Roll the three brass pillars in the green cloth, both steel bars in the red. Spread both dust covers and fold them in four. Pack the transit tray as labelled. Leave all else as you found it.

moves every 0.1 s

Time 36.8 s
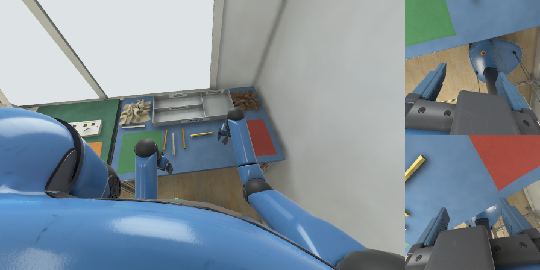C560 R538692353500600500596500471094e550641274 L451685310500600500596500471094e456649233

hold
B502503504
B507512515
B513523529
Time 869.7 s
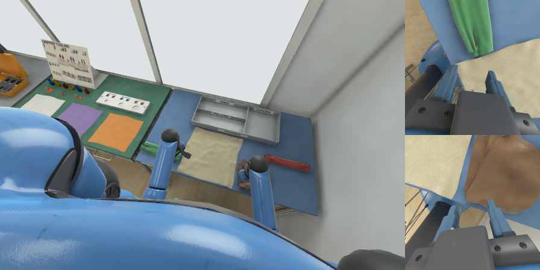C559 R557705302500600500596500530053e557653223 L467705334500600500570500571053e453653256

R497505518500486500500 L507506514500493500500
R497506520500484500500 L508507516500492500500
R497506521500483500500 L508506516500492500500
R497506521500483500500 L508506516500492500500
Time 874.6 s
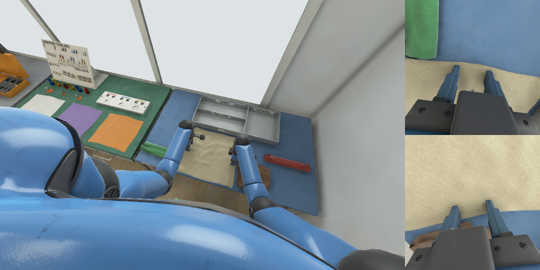C559 R551725338501600500532500595049e555648260 L480725361500600500532500595047e461650285

R500505499500500500495 L500503500500500500497
hold
R500504500
hold
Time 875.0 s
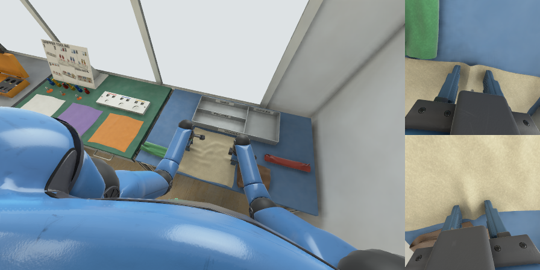C559 R550725338500600500532500595044e555648260 L480725361500600500532500595044e461650285

R500504499500500500495 L500503500500500500495
hold
L500503500500500500497
R500505499
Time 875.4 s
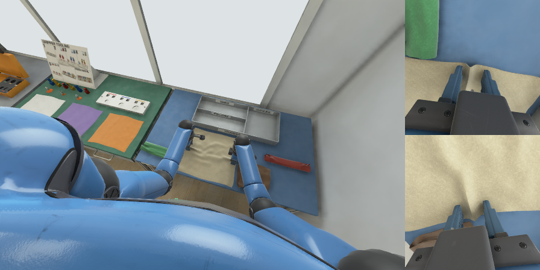C559 R550725338500600500532500595039e555648260 L480725361499600500532500595037e461650285

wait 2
R500504499
L500504500
L500504500499500500503
L500503500
R500505500
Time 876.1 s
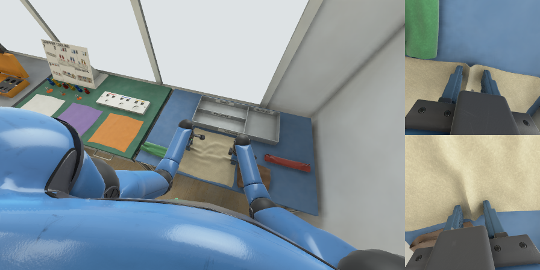C559 R550725338500600500532500595039e555648260 L480725361499600500532500595038e461650286

hold
L500503500500500499497
R500504499
hold
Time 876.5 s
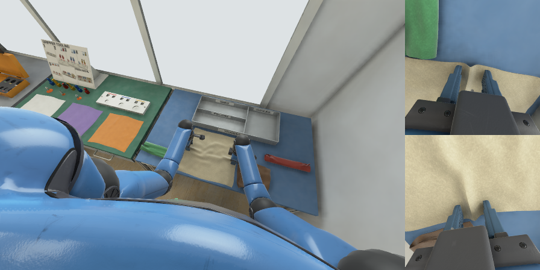C559 R550725337500600500532500595039e555648260 L480725361500600500532500595040e461650285

L500504500500500500509
hold
L500503500
R500505500
hold
